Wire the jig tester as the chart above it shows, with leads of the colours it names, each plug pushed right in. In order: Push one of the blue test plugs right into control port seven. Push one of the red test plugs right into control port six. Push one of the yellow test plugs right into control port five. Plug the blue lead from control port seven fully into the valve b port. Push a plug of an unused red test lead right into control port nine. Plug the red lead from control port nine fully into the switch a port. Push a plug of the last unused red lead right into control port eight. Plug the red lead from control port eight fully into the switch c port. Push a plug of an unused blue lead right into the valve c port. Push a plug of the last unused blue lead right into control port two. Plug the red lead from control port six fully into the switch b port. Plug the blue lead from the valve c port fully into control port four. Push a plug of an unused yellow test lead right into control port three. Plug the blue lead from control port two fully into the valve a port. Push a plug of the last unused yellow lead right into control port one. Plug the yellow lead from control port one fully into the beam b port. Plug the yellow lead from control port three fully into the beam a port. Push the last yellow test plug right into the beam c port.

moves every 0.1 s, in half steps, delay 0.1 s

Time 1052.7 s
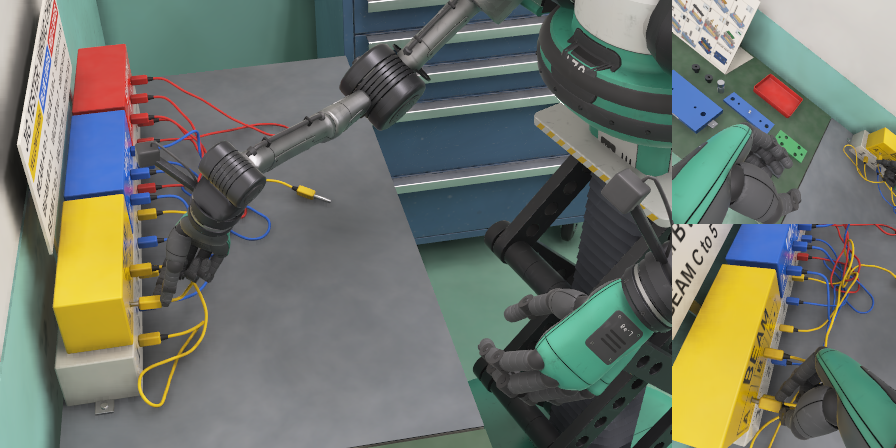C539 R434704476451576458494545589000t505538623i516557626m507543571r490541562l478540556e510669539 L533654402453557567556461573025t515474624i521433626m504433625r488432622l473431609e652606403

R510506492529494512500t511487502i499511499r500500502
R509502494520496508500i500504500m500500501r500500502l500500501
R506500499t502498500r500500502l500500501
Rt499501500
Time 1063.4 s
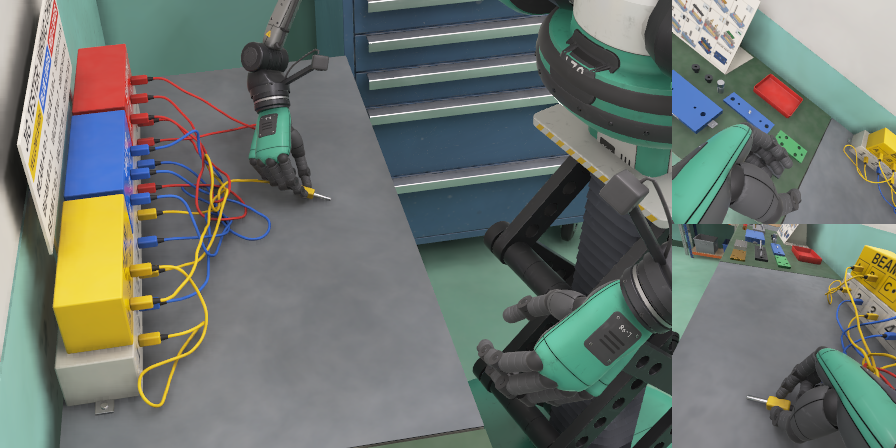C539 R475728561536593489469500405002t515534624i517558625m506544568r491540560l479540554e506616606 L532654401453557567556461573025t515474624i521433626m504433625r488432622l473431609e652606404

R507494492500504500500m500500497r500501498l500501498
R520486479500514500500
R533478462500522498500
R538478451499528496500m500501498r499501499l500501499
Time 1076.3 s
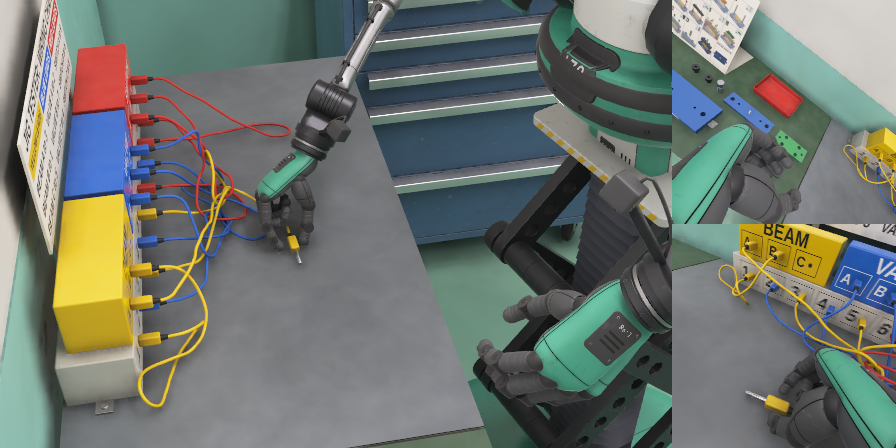C539 R472730531513593464404503473011t515529624i515564626m507544575r490540566l479539559e532652621 L532654402453557567556461573025t515474624i521433626m504433625r488432622l473431609e652606403

Rt500503500i501494500
Rt500503500i501494500
Rt500503500i501494500
Rt500499500i500497500
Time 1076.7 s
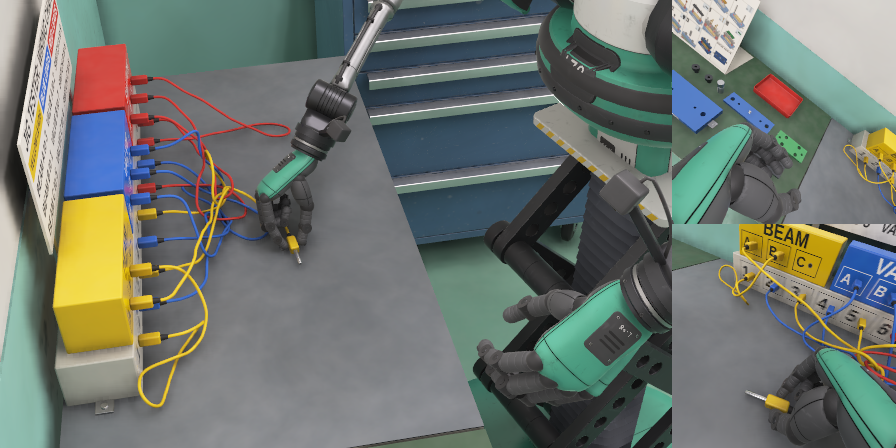C539 R472730531513593464404503473005t515531624i516559626m507544575r490540566l479539559e532652621 L532654401453557567556461573025t515474624i521433626m504433625r488432622l473431609e652605403

Rt500506498i501493497m500500499
Rt501513496i502487495m500500497r500500497l500500497
Rt502518494i503484493
Rm500500497r500500497
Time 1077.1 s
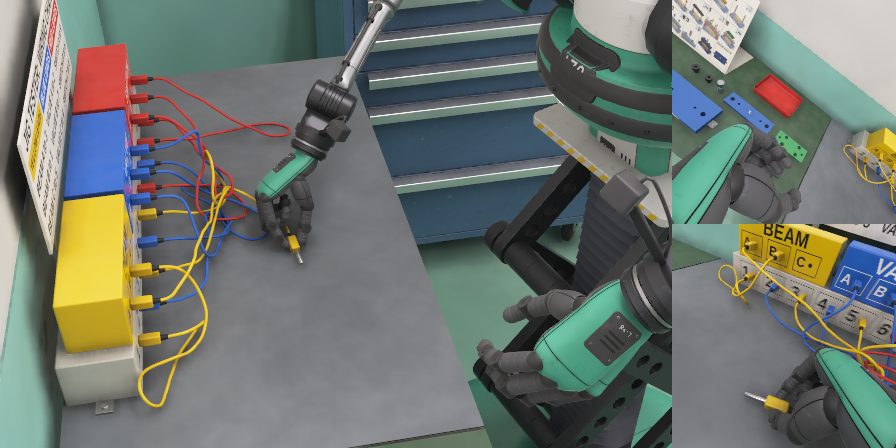C539 R472730531513593464404503473004t515532624i516556625m507544574r490540565l479540559e532652621 L532654401453557567556461573025t515474624i521433626m504433625r488432622l473431609e652605403

Rm500500497r500500497l501500498
Rm500500497r500500497l501501498
Rm500500497l501501498
Rm500500497r500500497l500500498
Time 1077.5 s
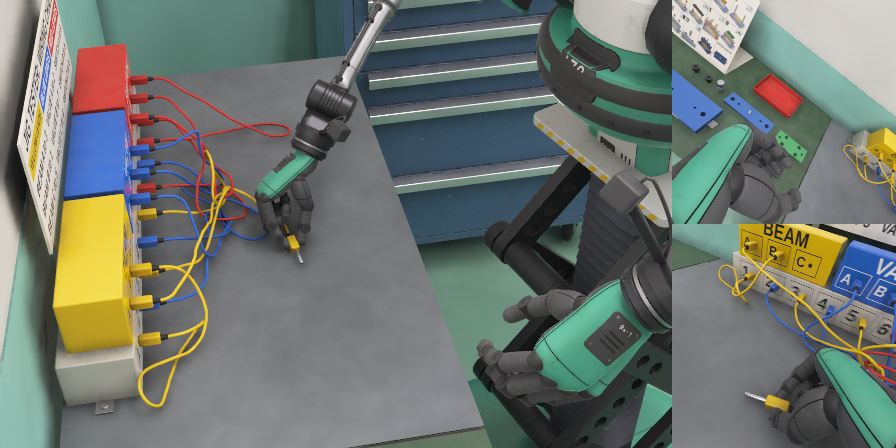C539 R472730531513593464404503473003t515533624i516556625m507544570r490540561l479540555e532652621 L532654401453557567556461573025t515474624i521433626m504433625r488432622l473431609e652605403

hold
R504490507500494500500m500500497r500501497l500500498
R511476522500482500500
R516470535500472500500m500500497l500501498
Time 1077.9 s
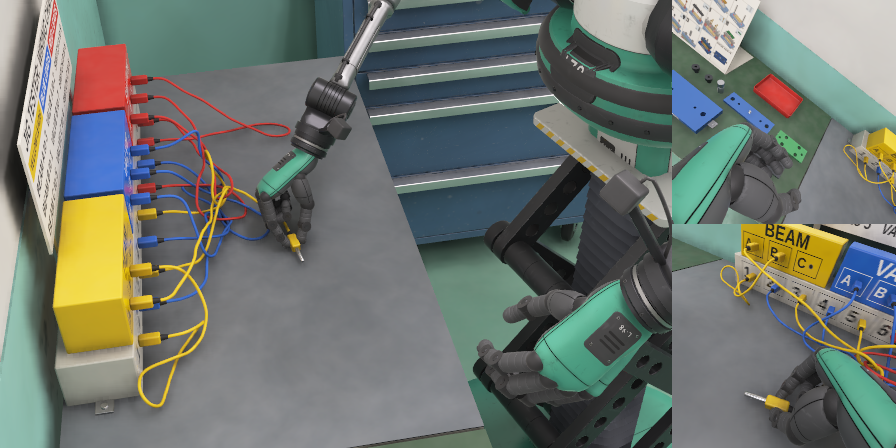C539 R473729532514593465405503470003t515533624i516556625m507544566r490540558l479540553e532651622 L532654401453557567556461573025t515474624i521433626m504433625r488432622l473431609e652606403

R517474541500470500500
R513478542500470500500m500501498r499501499l500501499
R511484541500472500500
R505488540500474500500
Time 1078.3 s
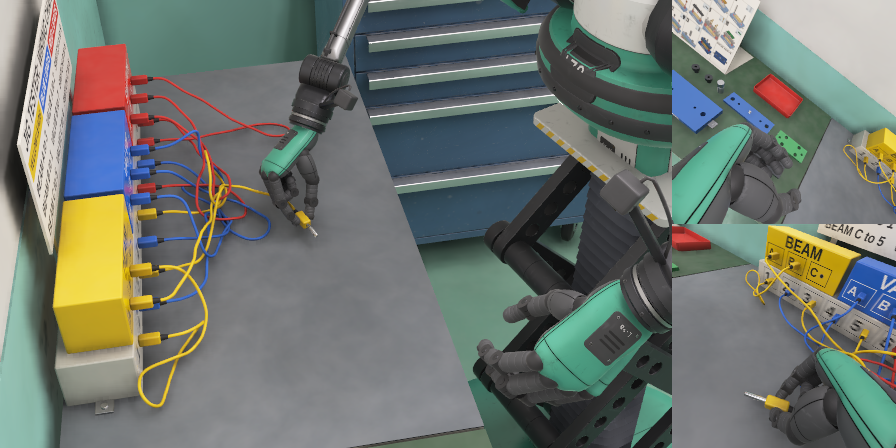C539 R476723541521593469414503449003t515533624i516556625m507545563r490541556l478541551e527630625 L533654401453557567556461573025t515474624i521433626m504433625r488432622l473431609e652605403

R504494536500476500500r500502499
R505496532500476500500
R506496536502474500500
R506496546500466500500
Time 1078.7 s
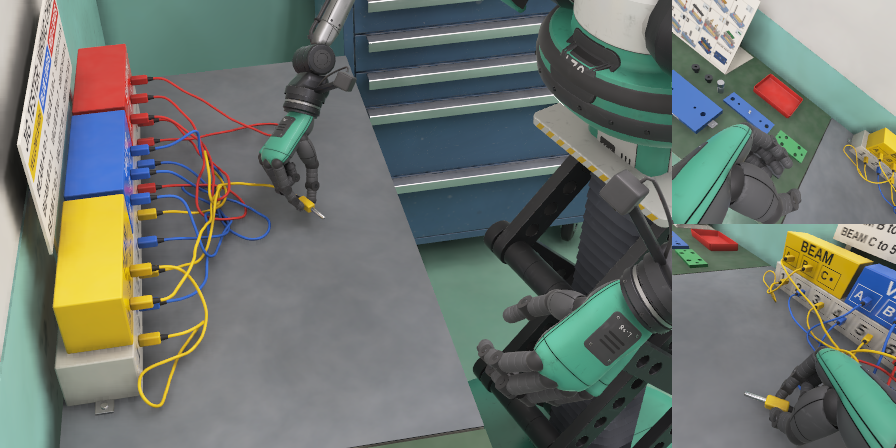C539 R478722548527593473424503435003t515533624i516556625m507545563r490543556l478541551e527625625 L532654402453557567556461573025t515474624i521433626m504433625r488432622l473431609e652606403

R507496558500456500500
R505496560498450500500
R502496563498450498500
R497496562498450498500
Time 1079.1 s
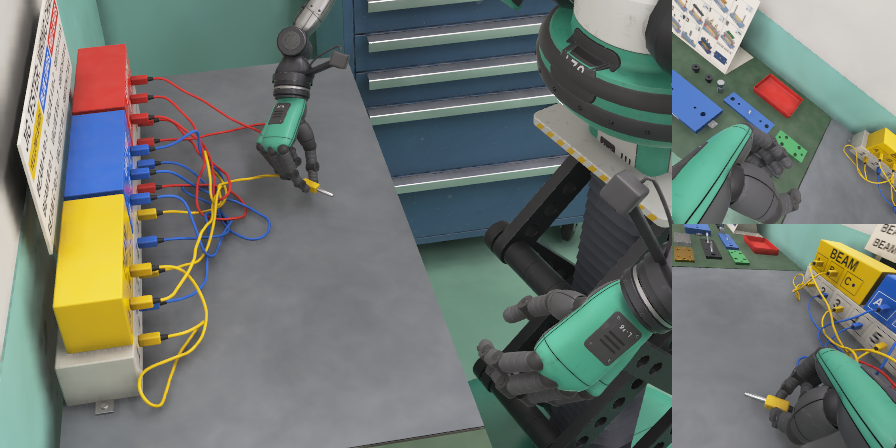C539 R479721559533592481445502417003t515533624i516556625m507545563r490543556l478541551e527624625 L533654401453557567556461573025t515474624i521433626m504433625r488432622l473431609e652606403

R495498562500450498500
R489498560500450500500
R484500559500450498500
R478500558500450498500
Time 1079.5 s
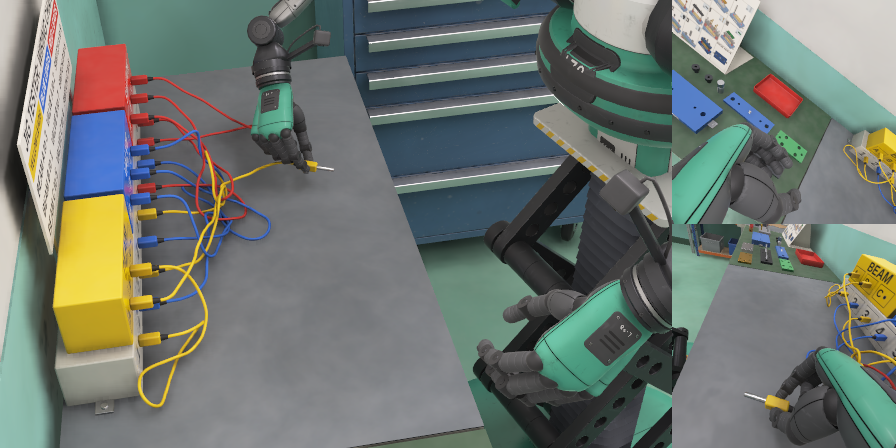C539 R478720572538592491477501403003t515533624i516556625m507545563r490543556l478541551e527630624 L533654401453557567556461573025t515474624i521433626m504433625r488432622l473431609e652606403

R476502559502450498500
R472502557502450500500
R471502554502450500500
R474502549502454500500
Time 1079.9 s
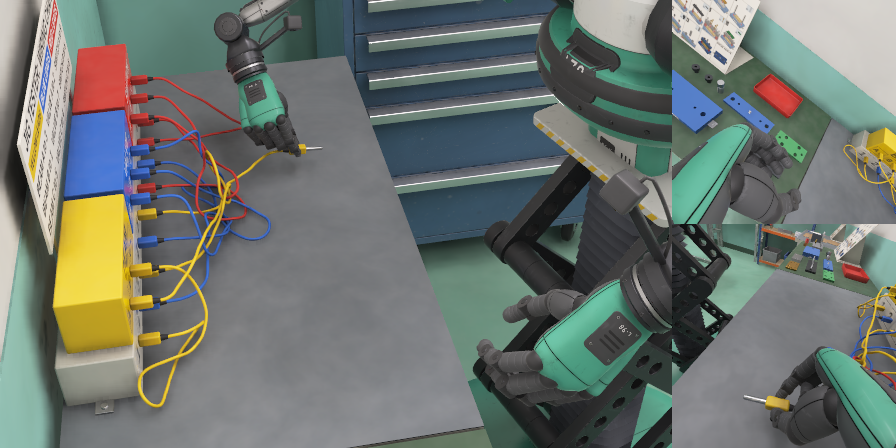C539 R473720584539592504511500401003t514533623i516556625m507545563r490543556l478541551e523643619 L532654402453557567556461573025t515474624i521433626m504433625r488432622l473431609e652605403

R480502541502462500500t505516495
R489500525504478499500
R496500509
hold
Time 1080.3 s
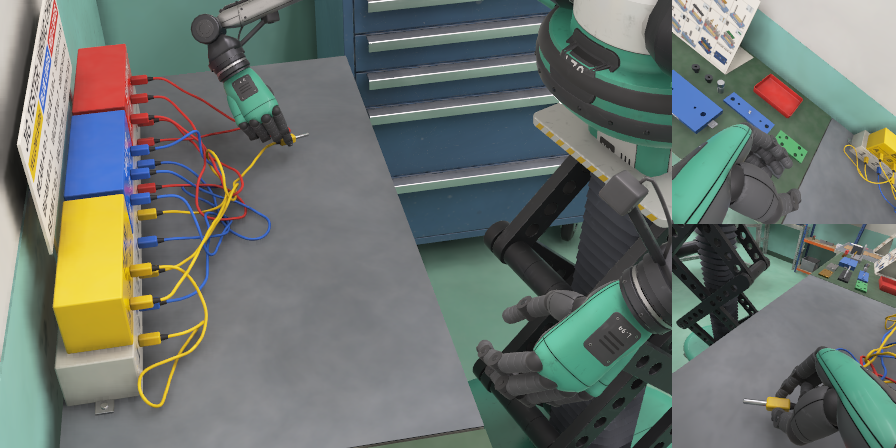C539 R469720591537592513532500405002t513534623i516557625m507545563r490543556l478541551e517650612 L532654401453557567556461573025t515474624i521433626m504433625r488432622l473431609e652605403

R500500502
R500500502500500500500
R501500504500498500500
R504500507500496500500t507515496
R505500511500494500500
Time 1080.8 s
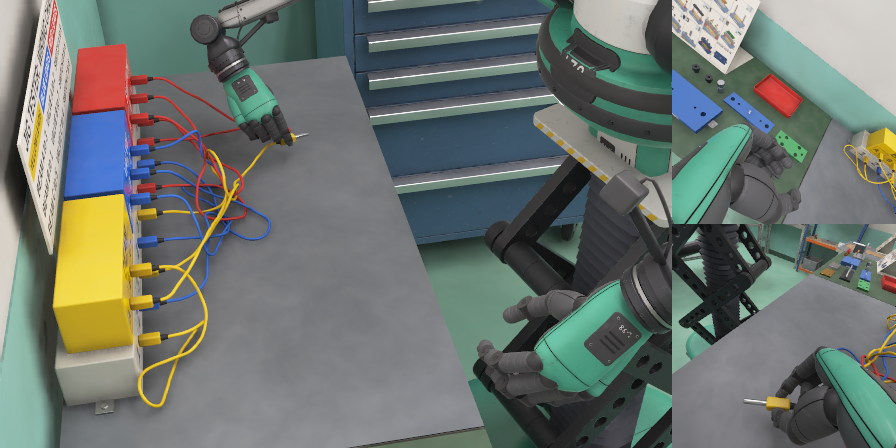C539 R469720591537592513533500406002t513534623i516557625m507545563r490543556l478541551e517650612 L532654401453557567556461573025t515474624i521433626m504433625r488432622l473431609e652605403

R507500513500492500500
R507500513500492500500
R507498513500494500500
R505500513500494500500
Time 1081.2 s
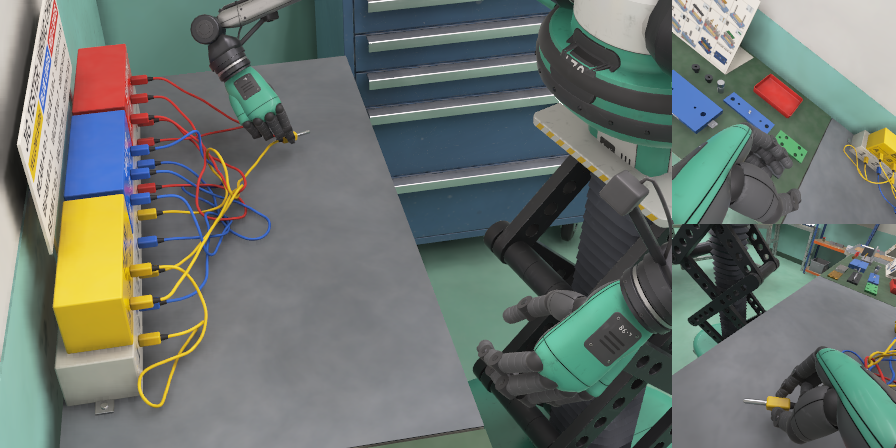C539 R470720593537592515538500407002t513534624i516557626m507545563r490543556l478541551e517650612 L532654401453557567556461573025t515474624i521433626m504433625r488432622l473431609e652605403

R507500515502492500500
R507502515502492500500t508514495
R507500515500492500500
R507500515500494498500
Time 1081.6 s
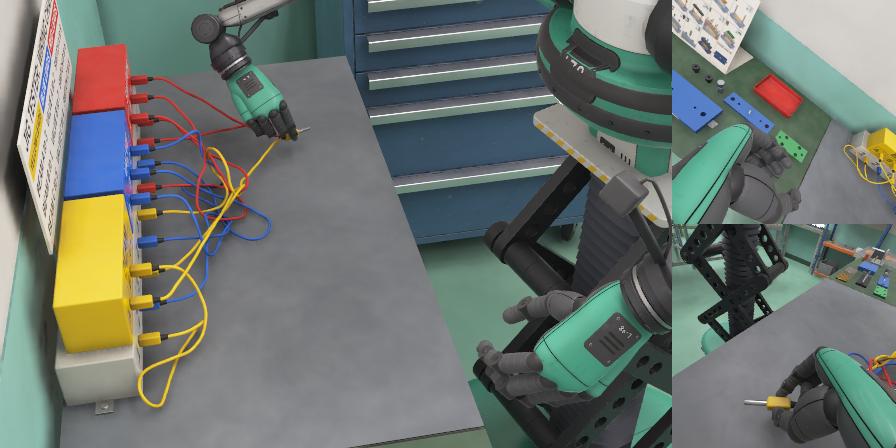C539 R471720595535592517543500410002t513535623i516558626m507545563r490543556l478541551e517649612 L532654401453557567556461573025t515474624i521433626m504433625r488432622l473431609e652606403

R508500517502494498500
R500500498500500500500t509512496
R499502494500500500500
hold
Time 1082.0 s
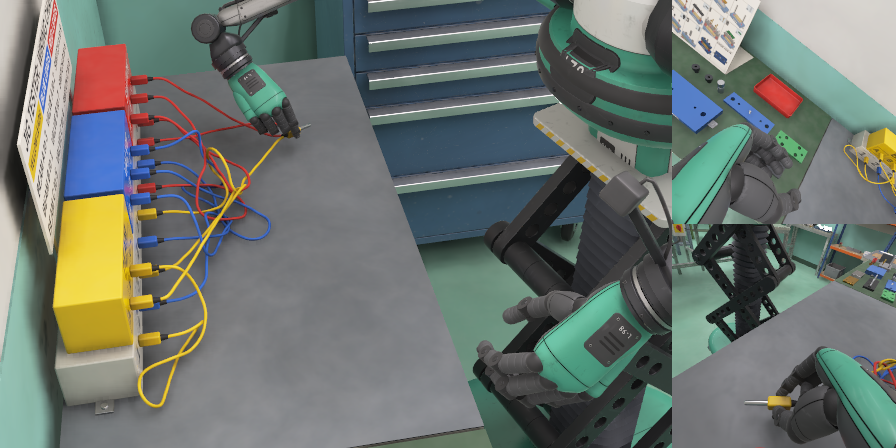C539 R472720596535592518546500411001t513536623i516559626m507545563r490543556l478541551e517649612 L532654401453557567556461573025t515474624i521433626m504433625r488432622l473431609e652606403

hold
hold
hold
R495502485502504500500
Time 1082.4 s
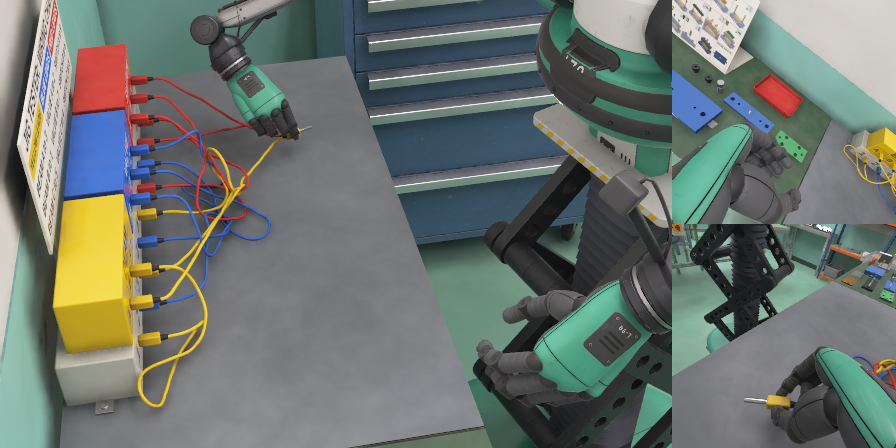C539 R471720595535592518546500411002t515536623i516559626m507545563r490543556l478541551e517650612 L532654401453557567556461573025t515474624i521433626m504433625r488432622l473431609e652605403

R487502468502510500500
R480500455500516500500
R477500450500520500500i503481493
R476500446500522502500
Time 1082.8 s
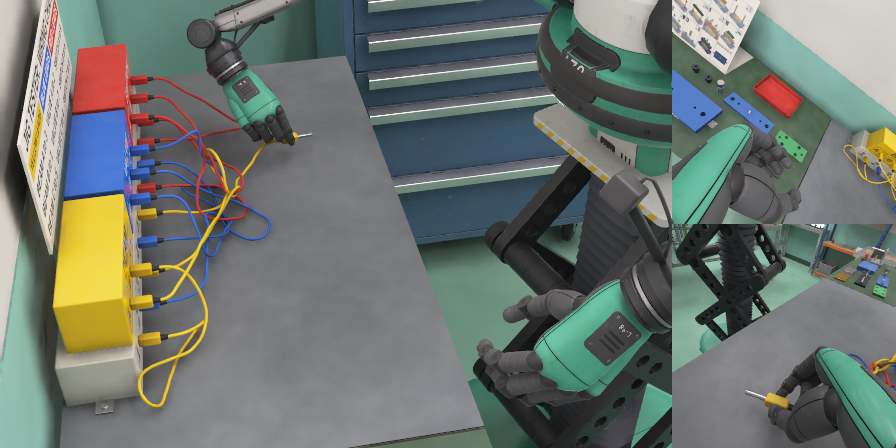C539 R469720590537592517541500409002t519535623i516558626m507545563r490543556l478541551e516651610 L532654402453557567556461573025t515474624i521433626m504433625r488432622l473431609e652605403

R476500446500520502500t500513496
R479498451498518500500
R482500457498516500500
R489500476t498515495i502484493
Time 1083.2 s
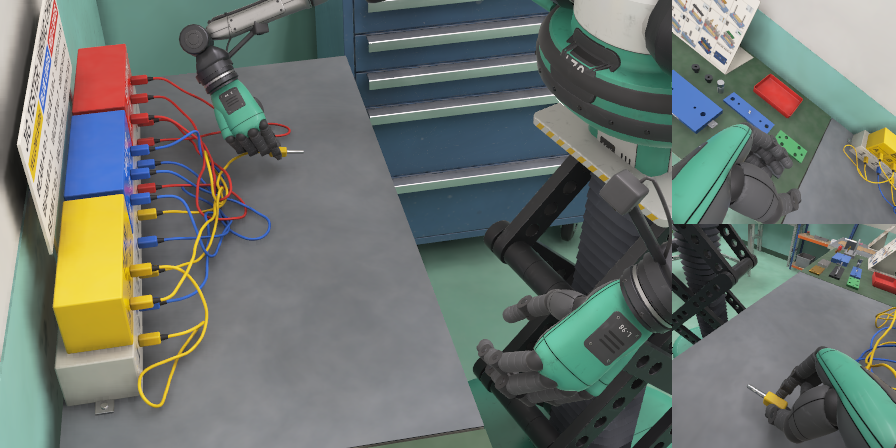C539 R464720579539592511526500404003t521533624i517556626m507545563r490543556l478541551e514654606 L532654401453557567556461573025t515474624i521433626m504433625r488432622l473431609e652605403

R496500491
hold
Rt497515495
hold
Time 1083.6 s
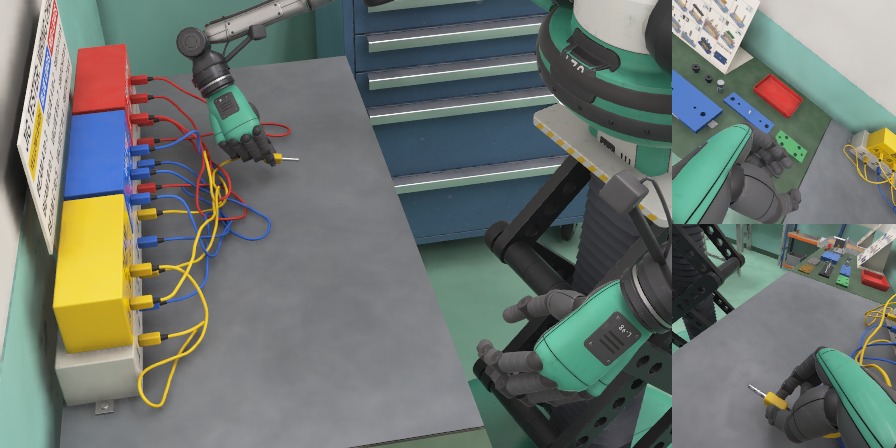C539 R463720576539592510524500403003t521533624i516556625m507545563r490543556l478541551e513654605 L532654401453557567556461573025t515474624i521433626m504433625r488432622l473431609e652605403

R504498507500498500500
R509498521500492500500
R514498534500486500500
R517500541500480500500
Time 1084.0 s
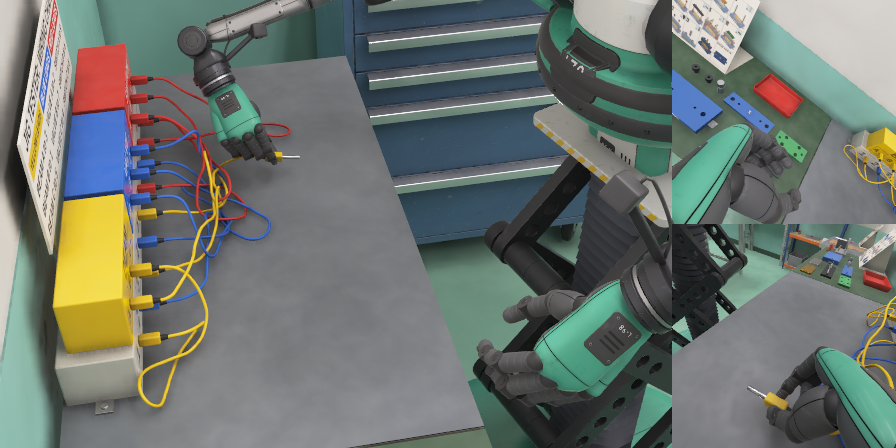C539 R464720578538592510526500403003t519533624i516556625m507545563r490543556l478541551e514654606 L532654401453557567556461573025t515474624i521433626m504433625r488432622l473431609e652605403

R521498547500478500500
R523498546500480500500t498515495i503483493
R519498541500482498500
R516500533500486498500
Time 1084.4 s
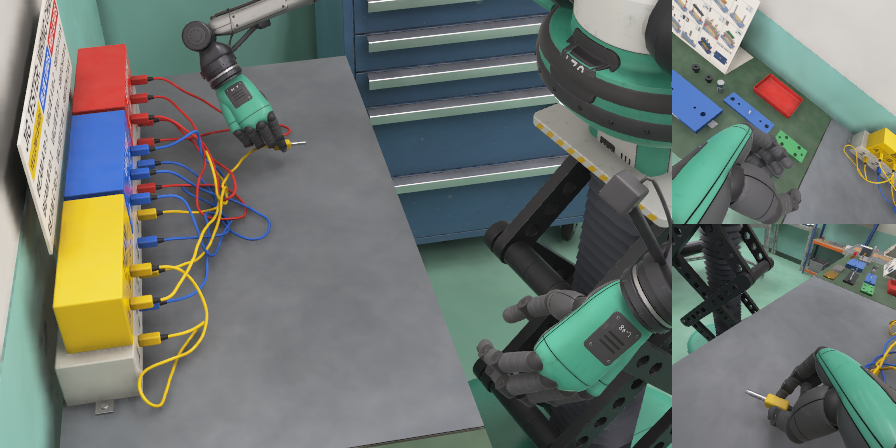C539 R468720587536592515539500408003t517533624i516557625m507545563r490543556l478541551e515652609 L532654401453557567556461573025t515474624i521433626m504433625r488432622l473431609e652605403

R509500523500490500500
hold
R502498502500498500500t504515495
hold
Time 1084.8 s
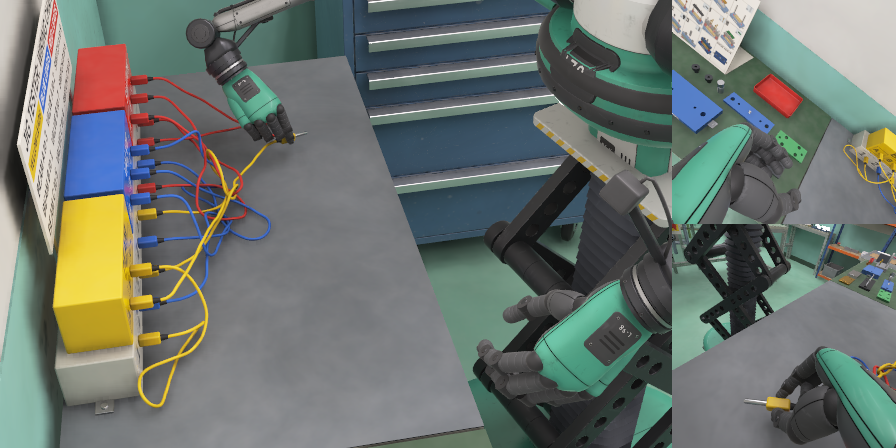C539 R470720592535592518546500411002t513534624i516557625m507545563r490543556l478541551e516651610 L532654401453557567556461573025t515474624i521433626m504433625r488432622l473431609e652606403

hold
R500500502
R501500506
R504500509
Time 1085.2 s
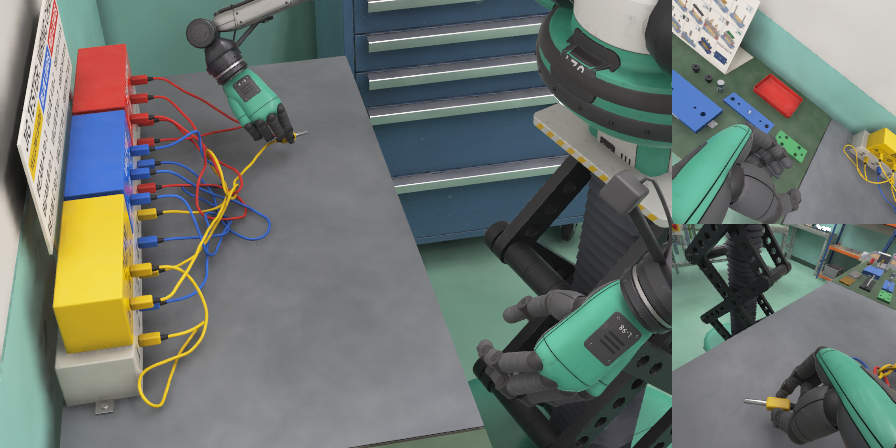C539 R470720592535592518546500411003t513533624i516557625m507545563r490543556l478541551e516651610 L532654401453557567556461573025t515474624i521433626m504433625r488432622l473431609e652606403

R505500511t505515495
R505502513
R505502513
R507500513
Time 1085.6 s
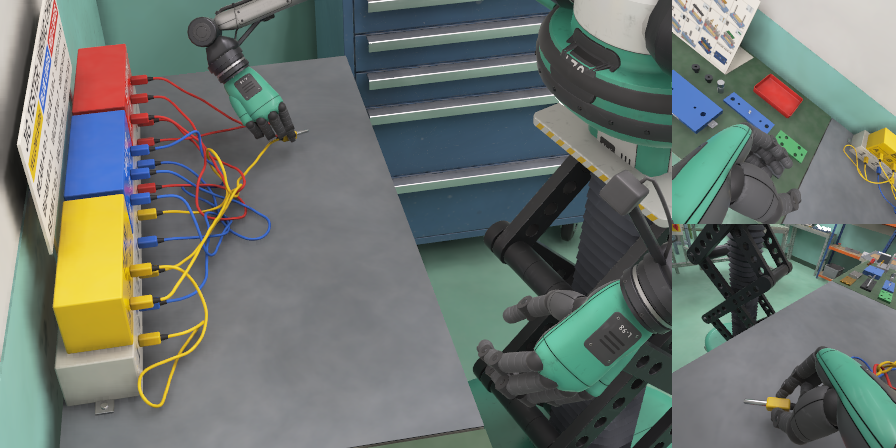C539 R470720594535592518546500411003t513534624i516557625m507545563r490543556l478541551e516651611 L532654401453557567556461573025t515474624i521433626m504433625r488432622l473431609e652605403

R507500513
R507500515t507515495
R507500515
R507500515
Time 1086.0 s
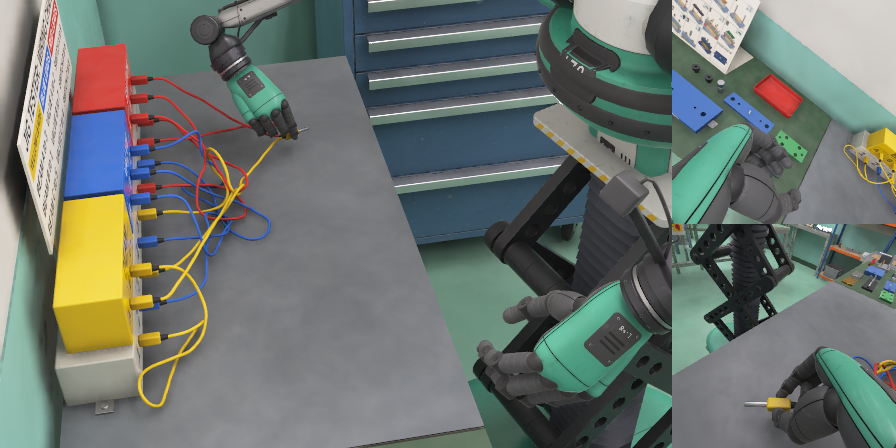C539 R471720596535592518546500411002t512534623i516557625m507545563r490543556l478541551e517650612 L532654401453557567556461573025t515474624i521433626m504433625r488432622l473431609e652605403

R508502517
R500500500500500500500
Rt509513496i503482493
hold
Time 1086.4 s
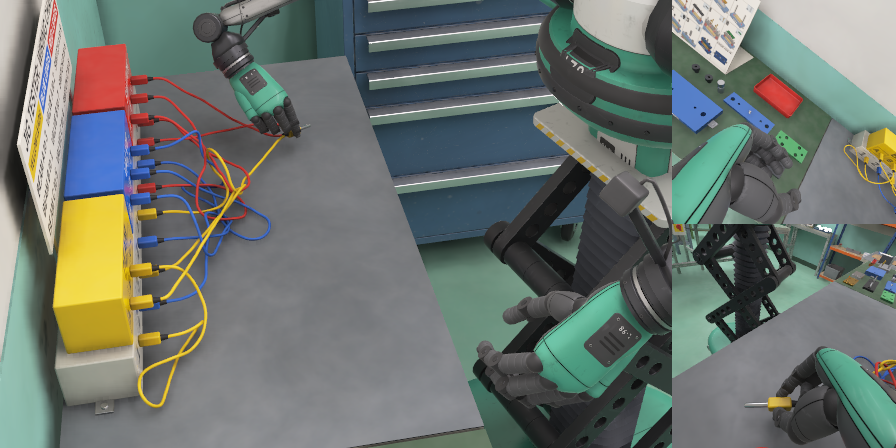C539 R472720597535592518546500411002t512535623i516558626m507545563r490543556l478541551e518650612 L532654401453557567556461573025t515474624i521433626m504433625r488432622l473431609e652605403

hold
hold
hold
Rt508515495i503480492
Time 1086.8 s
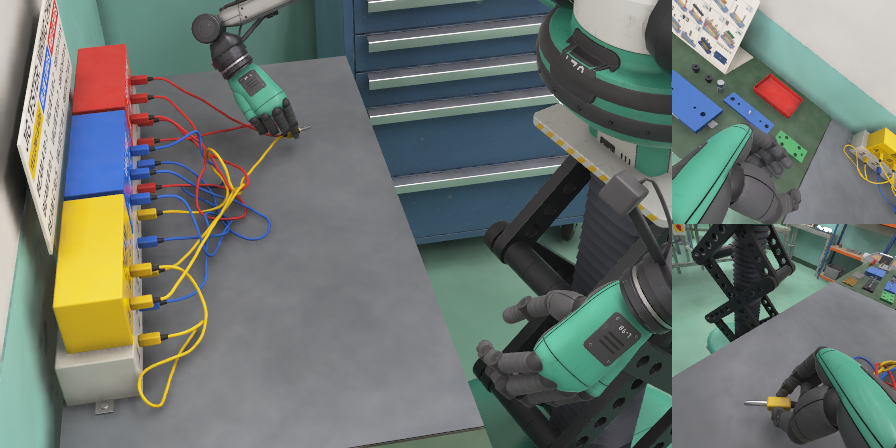C539 R472720596535592518546499411002t513535623i516558626m507545563r490543556l478541551e518650612 L532654401453557567556461573025t515474624i521433626m504433625r488432622l473431609e652605403

R502502508502496498500t509520493i505475489
R505502511502488498500t509521492i505474488
R507502513502482498500
R507500513500480500500
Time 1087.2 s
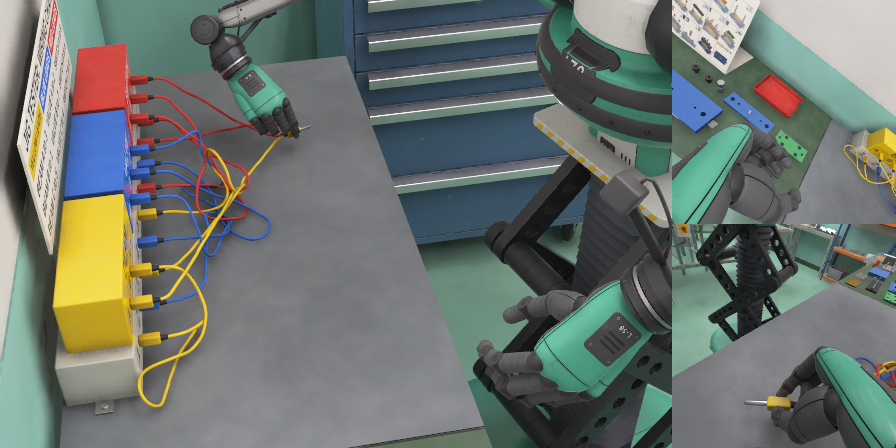C539 R472720597535592519549499413002t514535623i516558626m507545563r490543556l478541551e517650611 L532654401453557567556461573025t515474624i521433626m504433625r488432622l473431609e652605403

R507500515500482500500
R508500517500486500500
R508500517502490500500
R508500519502492500500
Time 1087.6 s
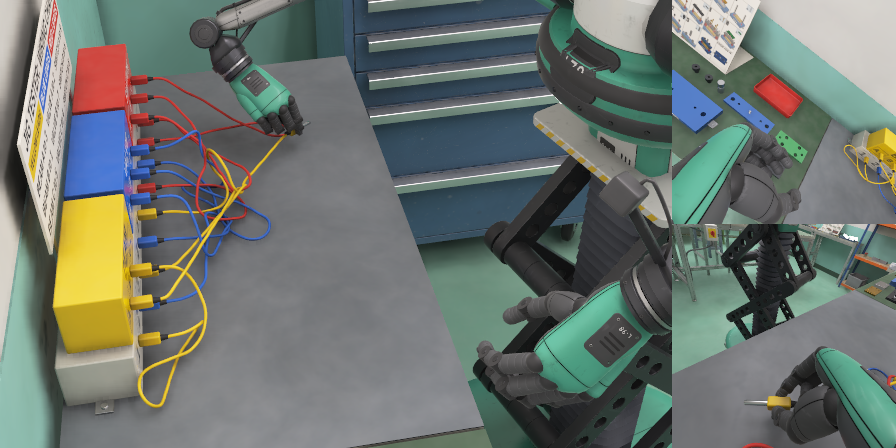C539 R473720599532592523560499420001t514536623i516558626m507545563r490543556l478541551e517650611 L532654401453557567556461573025t515474624i521433626m504433625r488432622l473431609e652605403

R511502520502494500500
R511502520
R509502521
R500500502500500500500
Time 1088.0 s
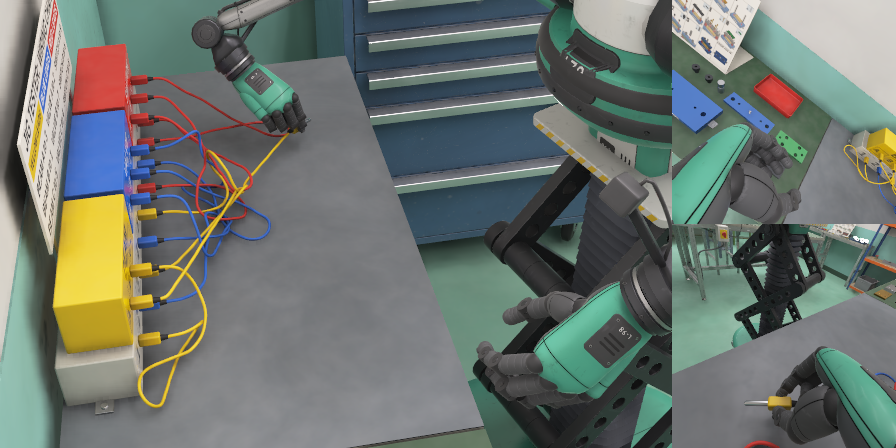C539 R474720601531592525563500422001t513536623i516558626m507545563r490543556l478541551e517650612 L532654401453557567556461573025t515474624i521433626m504433625r488432622l473431609e652605403

Rt511520492
hold
hold
hold
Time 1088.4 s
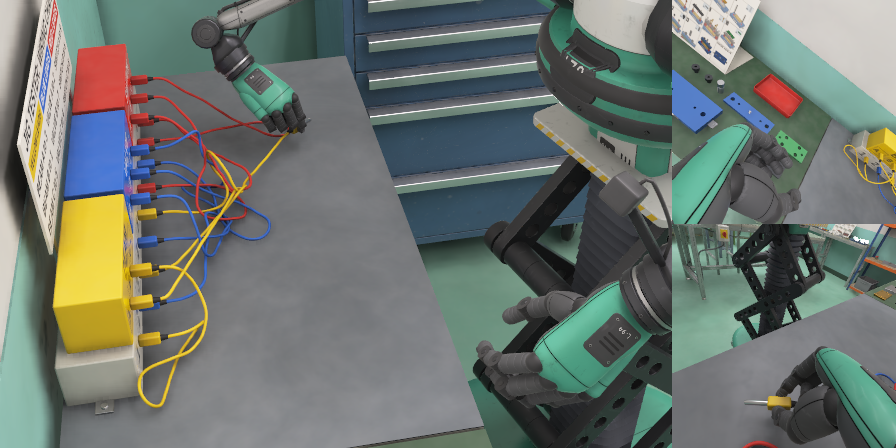C539 R474720600531592524563499423001t514536623i516558626m507545563r490543556l478541551e517650612 L532654401453557567556461573025t515474624i521433626m504433625r488432622l473431609e652606403

hold
hold
hold
hold
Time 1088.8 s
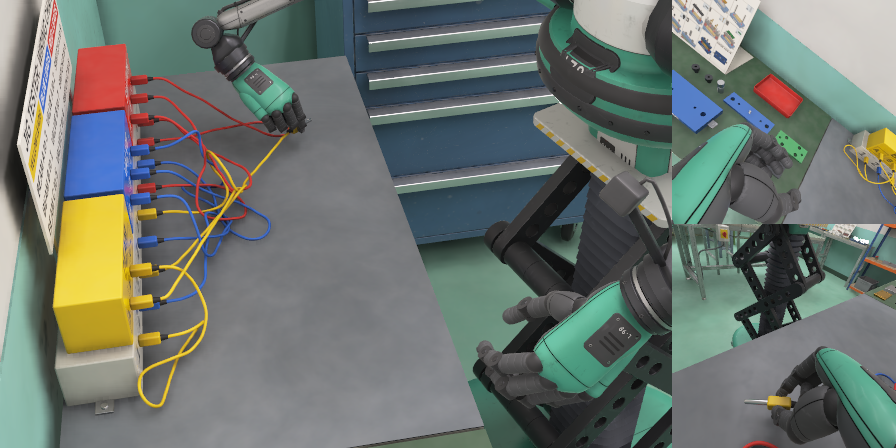C539 R474720600531592524563499423001t514536623i516558626m507545563r490543556l478541551e517650612 L532654401453557567556461573025t515474624i521433626m504433625r488432622l473431609e652605403

hold
Rt511520492
hold
hold
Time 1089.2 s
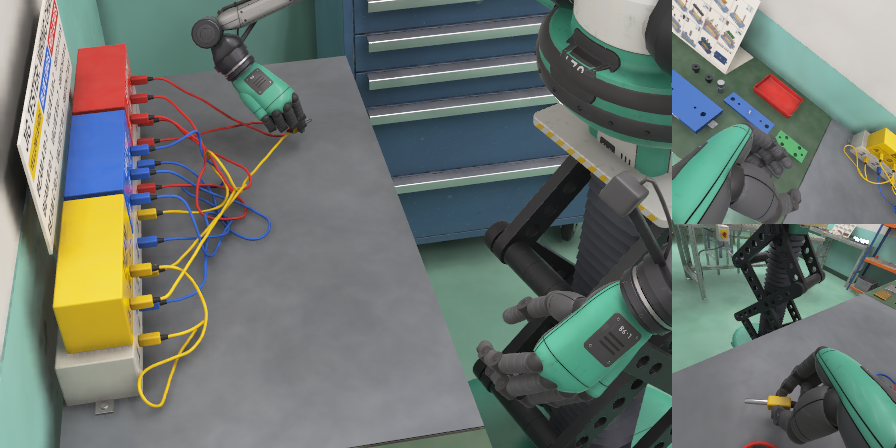C539 R474720600531592524563499423001t514536623i516558626m507545563r490543556l478541551e517650612 L532654401453557567556461573025t515474624i521433626m504433625r488432622l473431609e652605403

hold
hold
hold
hold
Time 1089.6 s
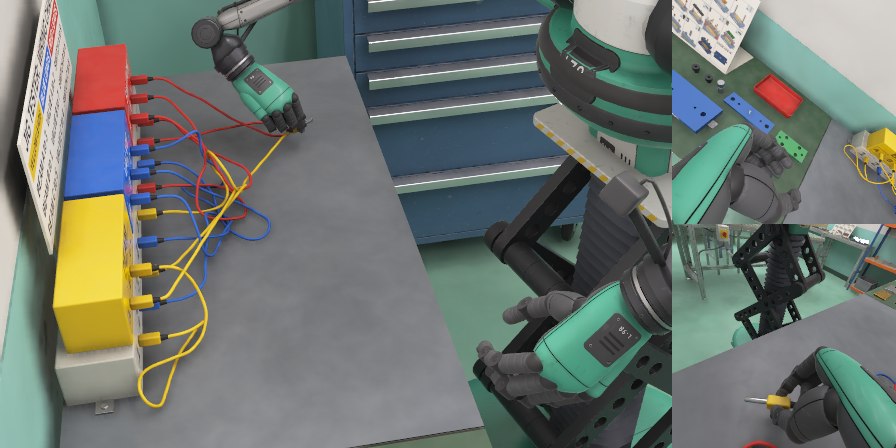C539 R474720600531592524563499423001t516536623i516558626m507545563r490543556l478541551e517650612 L532654401453557567556461573025t515474624i521433626m504433625r488432622l473431609e652605403

hold
hold
hold
hold
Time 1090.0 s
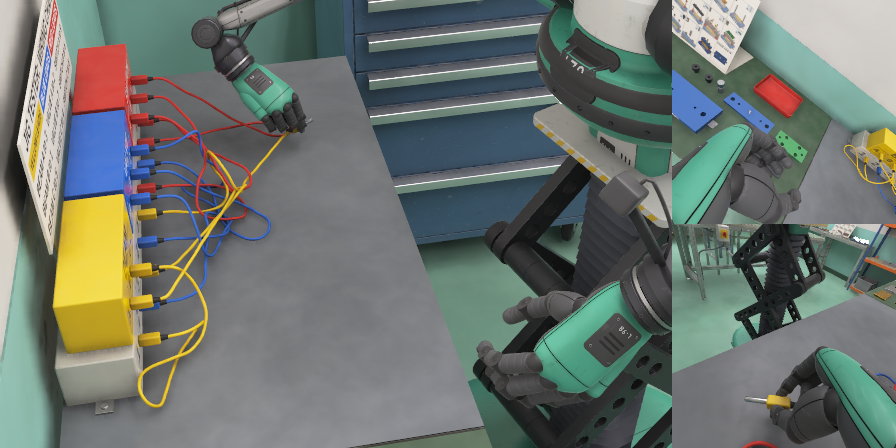C539 R474720600531592524563499423001t516536623i516558626m507545563r490543556l478541551e517650612 L532654401453557567556461573025t515474624i521433626m504433625r488432622l473431609e652605403

hold
hold
hold
hold
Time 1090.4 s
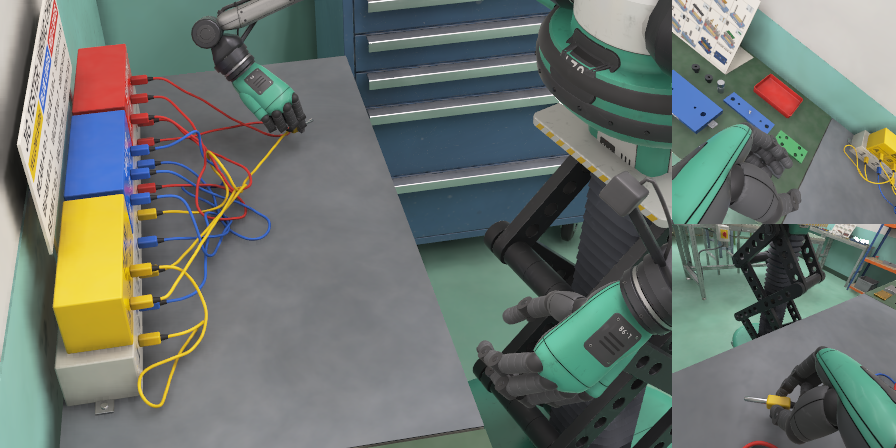C539 R474720600531592524563499423001t516536623i516558626m507545563r490543556l478541551e517650612 L532654401453557567556461573025t515474624i521433626m504433625r488432622l473431609e652605403

Rt509519493
hold
hold
hold
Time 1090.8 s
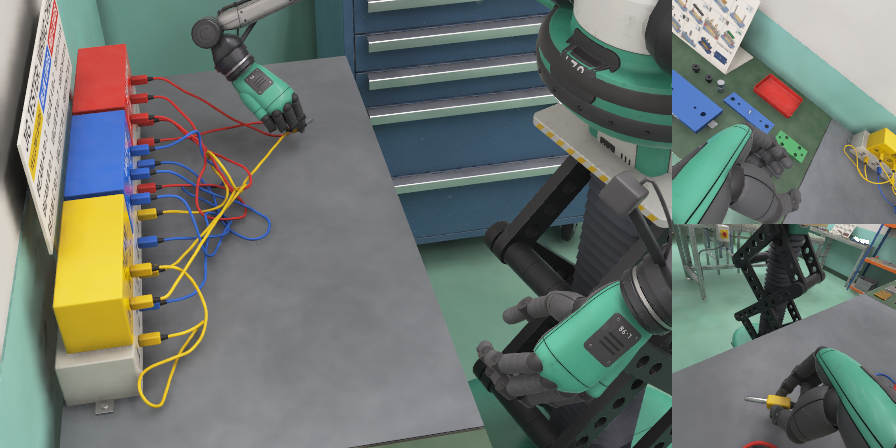C539 R474720600531592524563499423001t516535623i516558626m507545563r490543556l478541551e517650612 L532654401453557567556461573025t515474624i521433626m504433625r488432622l473431609e652605403

hold
hold
hold
hold
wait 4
